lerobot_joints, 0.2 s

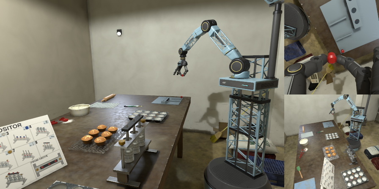R joints 74 35 -14 91 9 55 -18, 136 -717 342, 0 -1 -100, 29 -96 1, 17, tips 0 -21 174, 30 108 170, 0 19 177, -30 99 175. Torso joints 720. Base. Camera 1553 1136 566, -41 -89 -20, -90 43 -3
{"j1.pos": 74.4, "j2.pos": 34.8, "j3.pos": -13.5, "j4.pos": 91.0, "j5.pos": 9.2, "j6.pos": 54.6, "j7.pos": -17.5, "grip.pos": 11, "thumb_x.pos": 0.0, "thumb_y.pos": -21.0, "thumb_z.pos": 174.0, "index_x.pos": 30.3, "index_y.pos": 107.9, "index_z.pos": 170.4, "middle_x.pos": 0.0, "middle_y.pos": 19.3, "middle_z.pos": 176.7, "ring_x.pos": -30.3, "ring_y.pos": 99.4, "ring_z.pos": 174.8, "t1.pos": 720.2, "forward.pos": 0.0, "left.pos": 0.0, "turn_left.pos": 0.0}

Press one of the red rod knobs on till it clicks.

{"j1.pos": 73.7, "j2.pos": 33.3, "j3.pos": -13.7, "j4.pos": 90.8, "j5.pos": 8.6, "j6.pos": 56.7, "j7.pos": -17.4, "grip.pos": 1, "thumb_x.pos": 0.0, "thumb_y.pos": 14.8, "thumb_z.pos": 154.1, "index_x.pos": 30.3, "index_y.pos": 108.1, "index_z.pos": 170.5, "middle_x.pos": 0.0, "middle_y.pos": -34.8, "middle_z.pos": 139.6, "ring_x.pos": -30.3, "ring_y.pos": 99.3, "ring_z.pos": 174.9, "t1.pos": 720.2, "forward.pos": 0.1, "left.pos": 0.0, "turn_left.pos": 0.0}
